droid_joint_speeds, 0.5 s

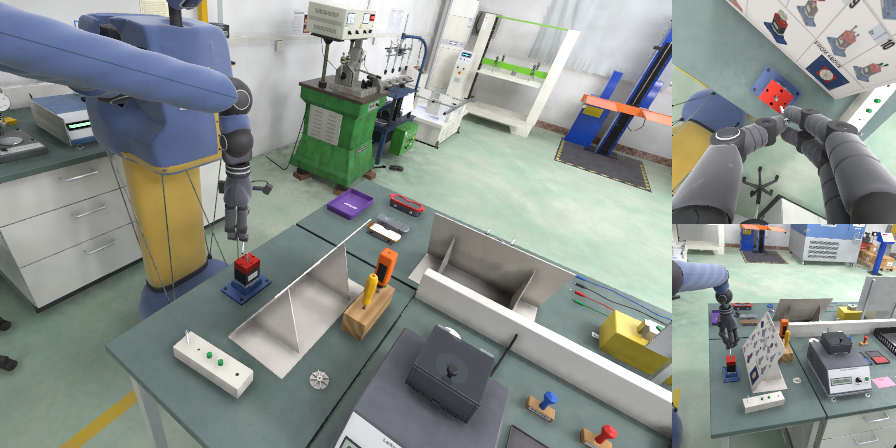R joints 122 46 -120 127 -73 9 -139, 629 -251 218, 7 -3 -100, 59 -80 6, 0, tips 0 -7 176, 15 8 178, -15 7 176. Torso joints 703. Base. Camera 1223 -785 826, -41 72 -57, 80 57 15

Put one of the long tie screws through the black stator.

[-0.05, -0.01, -0.01, 0.01, 0.02, -0.06, 0.01, 1.00, 0.000, 0.000, 0.000, 0.000, -0.003, -0.001, 0.000, 0.000, 0.000, 0.001, 0.000, 0.000, 0.000]
